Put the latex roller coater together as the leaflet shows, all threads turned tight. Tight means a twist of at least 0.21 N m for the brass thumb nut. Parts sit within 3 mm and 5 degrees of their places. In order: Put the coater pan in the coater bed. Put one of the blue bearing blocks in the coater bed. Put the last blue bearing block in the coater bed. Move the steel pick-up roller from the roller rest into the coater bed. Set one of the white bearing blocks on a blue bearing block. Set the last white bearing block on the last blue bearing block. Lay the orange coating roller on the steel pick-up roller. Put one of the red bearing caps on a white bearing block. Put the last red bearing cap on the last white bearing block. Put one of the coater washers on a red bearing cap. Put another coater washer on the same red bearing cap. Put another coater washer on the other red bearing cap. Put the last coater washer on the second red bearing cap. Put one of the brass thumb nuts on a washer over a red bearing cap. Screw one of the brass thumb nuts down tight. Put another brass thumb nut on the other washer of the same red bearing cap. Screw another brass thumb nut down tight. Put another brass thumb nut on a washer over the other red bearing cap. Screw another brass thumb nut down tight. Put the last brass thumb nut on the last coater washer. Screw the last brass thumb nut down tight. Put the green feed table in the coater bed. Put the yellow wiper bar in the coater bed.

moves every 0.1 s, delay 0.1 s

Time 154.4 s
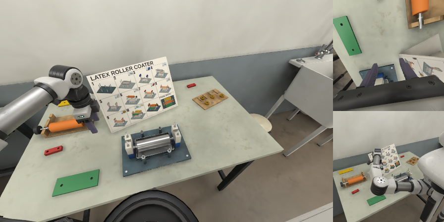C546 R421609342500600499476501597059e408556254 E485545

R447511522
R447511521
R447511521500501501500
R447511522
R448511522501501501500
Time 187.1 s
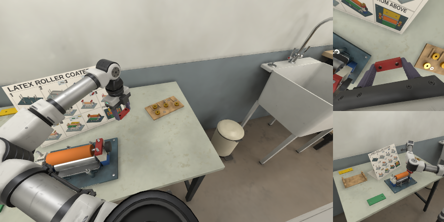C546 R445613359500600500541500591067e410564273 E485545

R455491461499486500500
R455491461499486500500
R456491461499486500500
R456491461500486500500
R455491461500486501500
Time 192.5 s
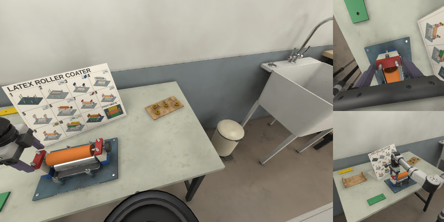C546 R385608305500600500475500597077e412560220 E485545

R512459509500500500460
R524465518500500500460
R536482528500500500460
R543498533500499500464
R547511536
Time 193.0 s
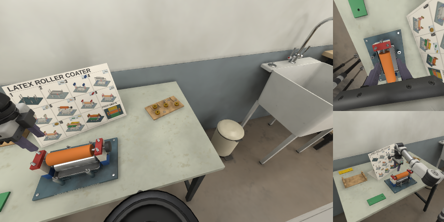C546 R398596315500600500475500597036e411552228 E485545

R547515536
R546516536
R546516536
R546516535500499499500
R546516535
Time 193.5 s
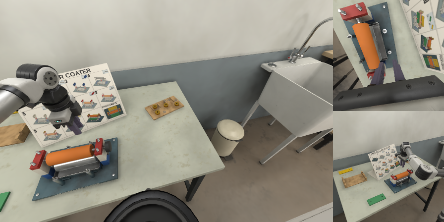C546 R421603333500600499474501597024e409552245 E485545

R546516535
R547516536
R547516536501499500500
R546516536
R546516535
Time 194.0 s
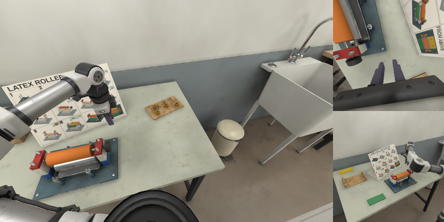C546 R445612351500600500472500596024e411553268 E485545

R547516535
R546517535
R546516535500499500500
R546516535
R547516535
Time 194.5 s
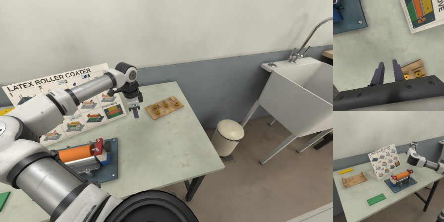C546 R468620369500600499472501596024e420556293 E485545

R546516535
R546516535501499500500
R545516534
R542515531
R533511525
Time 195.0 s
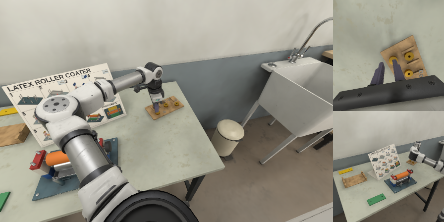C546 R491628386500600500471500596024e437561315 E485545

R523508517
R511504509
hold
hold
hold
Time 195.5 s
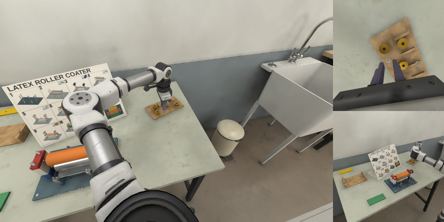C546 R497630390500600500471500596024e443563320 E485545

hold
R503510500
R505520499
R504524499
R501519500500499500500
R500511500
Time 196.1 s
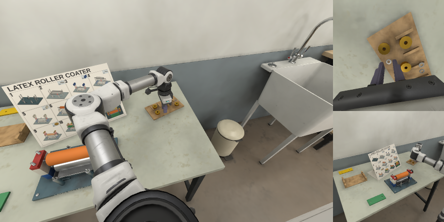C546 R499637390500600500471500596024e443567321 E485545

hold
hold
R500502500500500500486
hold
hold
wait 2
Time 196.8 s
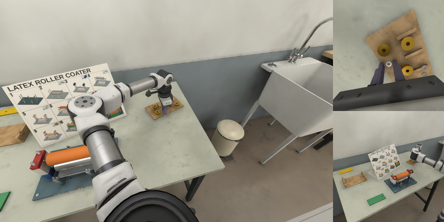C545 R499639390500600500470500595015e443567321 E485545

hold
hold
R500502500500500500495
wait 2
R497486497
R493471492
R483464480
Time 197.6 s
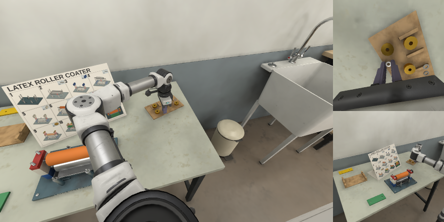C546 R497633389500600500470500595014e441564319 E485545

R474470466500501500500
R466477458
R464481456499501499500
R464483455
R464484455499501500500
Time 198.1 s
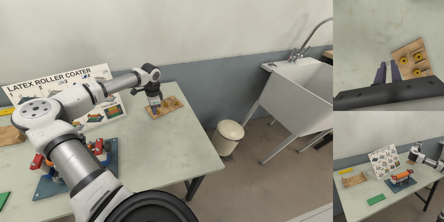C546 R482621369501600501471500596014e425556300 E485545

R464484455
R464484455499501500500
R464484454
R463484455
R463484455499501500500e485498443
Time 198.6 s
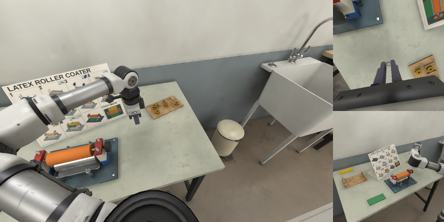C546 R466614349500600500472500596014e414552278 E485545

R464484455
R464484455
R464484455
R464484456500501500500
R467485458
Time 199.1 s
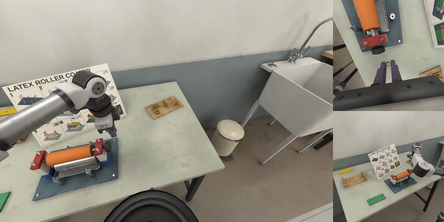C546 R447606326501600500473500596014e409552248 E485545

R473488466499501500500
R481492475
R490499487
R496505496
R499508500
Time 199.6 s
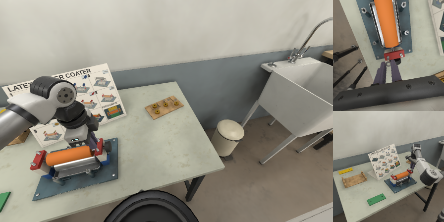C545 R437603313501600499474501597014e411553228 E485545

R500507501
R500505500
R500503500
R500502500
hold
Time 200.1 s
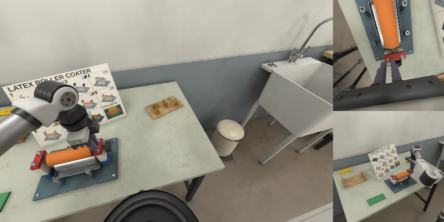C546 R437605313501600499475501597014e411554228 E485545

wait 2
R499501500
R499503499
R499505499500500499500
R499506499
R499506499
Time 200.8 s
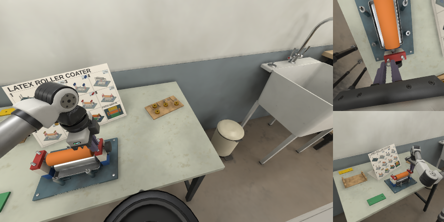C546 R437607313501600499475501597014e410556227 E485545

R500506500
R500506500
R500506500
R500506500
R500506500
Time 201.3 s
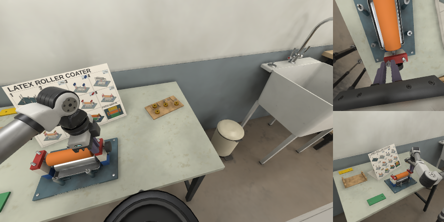C546 R437610313502600499475501597014e410557227 E485545

R500507500
R500505500
hold
R501501500
hold
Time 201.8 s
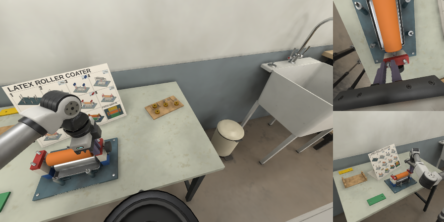C546 R437612313502600499475501597014e410558227 E485545

R500500500
hold
hold
hold
R499500500
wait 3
R500500500500500500510
R500500500500500500508
hold
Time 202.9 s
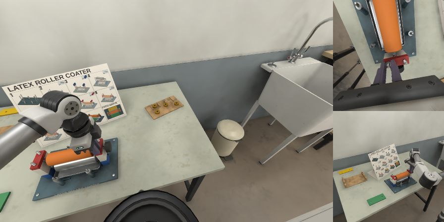C546 R437612313502600499475501597014e410558227 E485545

hold
hold
hold
hold
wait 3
R500491500
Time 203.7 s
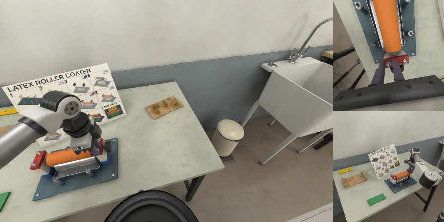C546 R437612313502600499475501597022e410558227 E485545

R501482501
R505477507
R510480516500501500504
R518491530500509500500
R524502541500517500500
